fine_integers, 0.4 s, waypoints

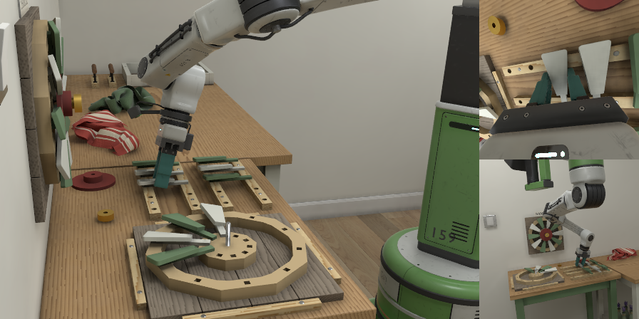R 674 -414 27, 36 2 -93, -56 -79 -24, 34. Base. Camera 1448 435 483, -73 -60 -33, -64 77 2
67448,-41402,2671,-28012,9499,-5127,3384,0,0,0

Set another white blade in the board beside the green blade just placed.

67464,-41366,3625,-28014,9494,-5140,984,0,-2,-3
